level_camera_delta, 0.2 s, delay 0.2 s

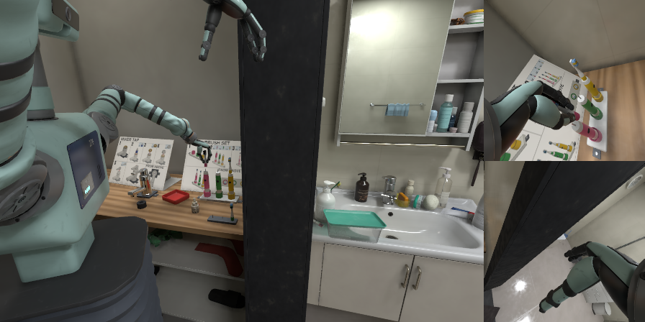R -17 -53 452, 0 100 0, 96 0 28, 81, tips 13 -10 103, 18 89 104, 3 90 105. L -187 342 1088, 6 99 -9, -87 1 -50, 4, tips 13 -30 104, 20 -46 105, 5 -48 105. Base. Camera 1406, -1 30 95, 100 3 0

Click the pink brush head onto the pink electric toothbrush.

R500500500 L493510518500500500496t501491497i499505498m500506498 B500500500
